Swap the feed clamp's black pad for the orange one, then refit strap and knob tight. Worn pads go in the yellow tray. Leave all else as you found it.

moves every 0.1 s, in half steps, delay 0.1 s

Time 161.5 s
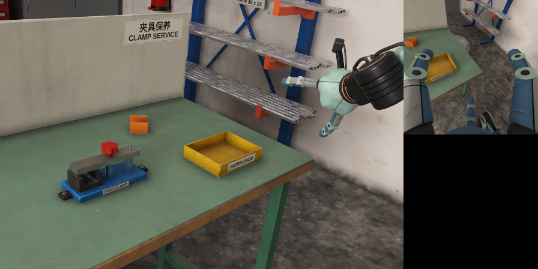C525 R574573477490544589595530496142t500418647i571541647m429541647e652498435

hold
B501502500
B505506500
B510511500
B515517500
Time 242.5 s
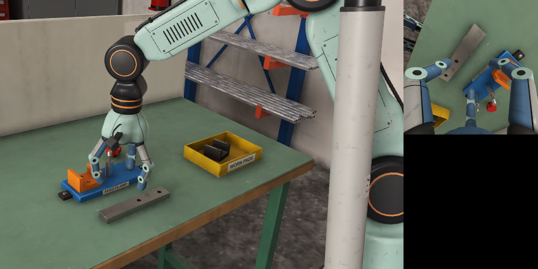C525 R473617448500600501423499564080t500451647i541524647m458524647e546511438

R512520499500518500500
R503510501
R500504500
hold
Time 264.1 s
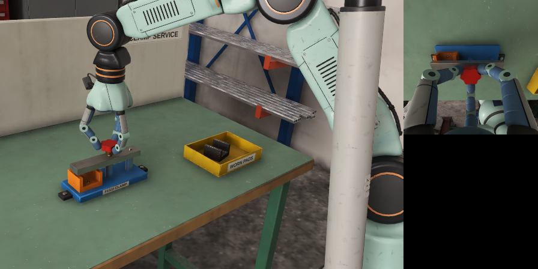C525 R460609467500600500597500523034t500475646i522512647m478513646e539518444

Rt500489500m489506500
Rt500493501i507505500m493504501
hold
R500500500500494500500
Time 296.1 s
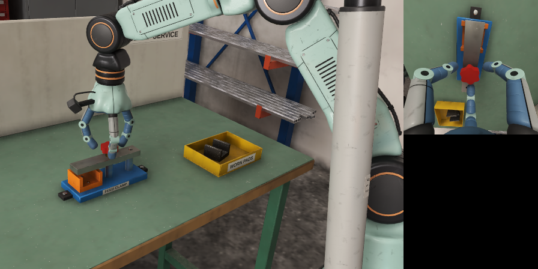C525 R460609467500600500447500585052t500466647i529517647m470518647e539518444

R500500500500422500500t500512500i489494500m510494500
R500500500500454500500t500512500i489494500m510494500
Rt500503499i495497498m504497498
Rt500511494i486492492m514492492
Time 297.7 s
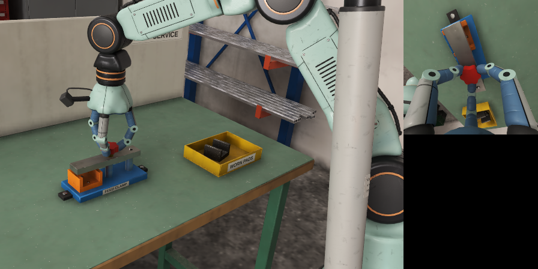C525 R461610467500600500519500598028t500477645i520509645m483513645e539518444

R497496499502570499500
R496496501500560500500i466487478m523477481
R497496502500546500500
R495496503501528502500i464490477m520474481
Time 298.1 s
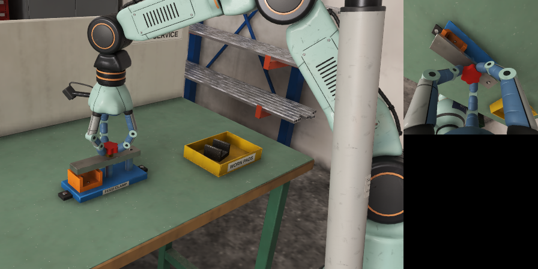C525 R461610466500600499561500579028t500477645i523507645m486515644e539518444

hold
Ri463492477m519472481
hold
Rt500519491i470490484m518479486
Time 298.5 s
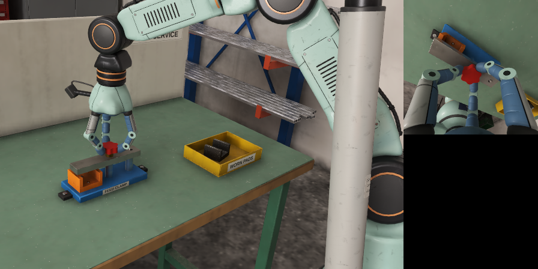C525 R461610466500600500566500575028t500477645i522507645m486515644e539518444

Rt500507497i489497496m506493496
R495494503t500499500i501500500m499501500
Rt500497500i503501500m497501500
Rt500495500i504502500m496501500
Rt500492500i506507500m491501500
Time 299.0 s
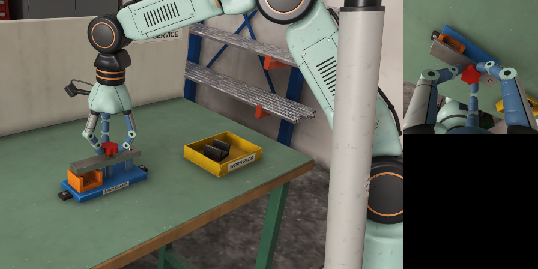C525 R460609467500600500567500574033t500475646i523507646m483518645e539518444

Rt500492501i504507501m490501501
Rt500496501i503507501m490499501
Ri501504501m495498501
R502498499t500489500i510508500m488504500
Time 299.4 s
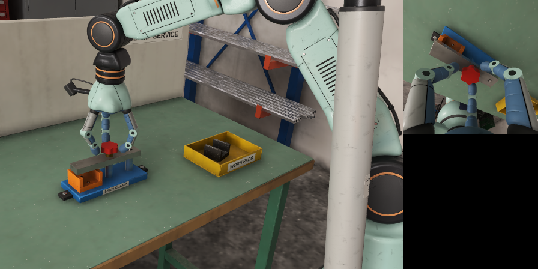C525 R460609467500600500568500574049t500467647i528515646m472518646e539518444

R502492499t500477500i520513500m479511500
R502482499t500477500i520513500m479511500
R502472499503498501500
R506466498506492506500
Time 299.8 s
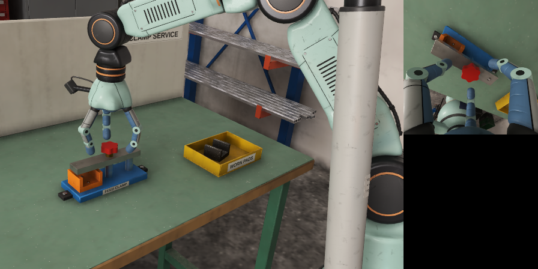C525 R460606467500600500567500574091t500446647i546527647m454527647e540516443

R514460496511484512500t500498500i503501500
R523456492519476518500
R530456487528468524500
R533458485532464527500
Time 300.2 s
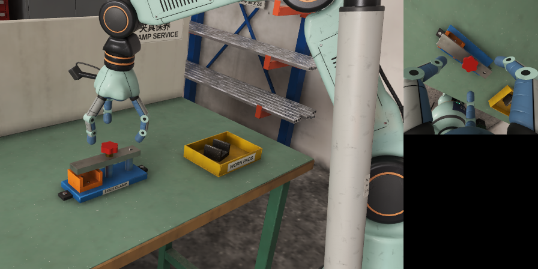C525 R463599466491599509559498581099t500442647i550529647m450529646e549510440

R536460485537464526500
R534462487540464524500
R536460485542464523500
R533462488539470519500
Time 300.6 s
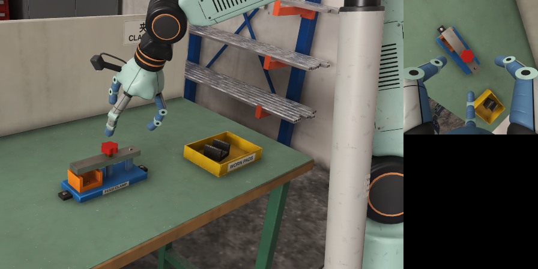C525 R470589463466589530535483592099t500442647i550529647m450529646e571500434

R529466490539474515500
R522476490531480510500
R513484494522486507500
R506490498512492504500
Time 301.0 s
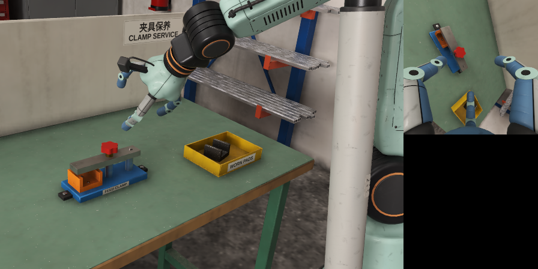C525 R476581461448573544519459589099t500442647i550529647m450529646e587498432

hold
hold
hold
hold
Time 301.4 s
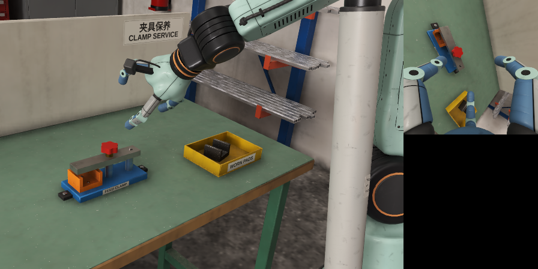C525 R476580461446571546518457588099t500442647i550529647m450529646e588498432

hold
hold
hold
hold
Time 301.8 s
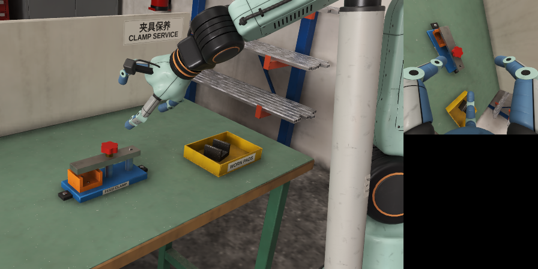C525 R476580461446571546518457588099t500442647i550529647m450529646e588498432

hold
hold
hold
hold
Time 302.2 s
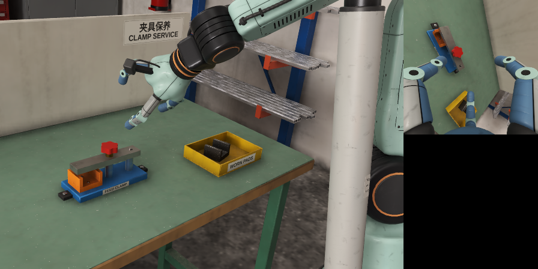C525 R476580461446571546518457588099t500442647i550529647m450529646e588498432

done
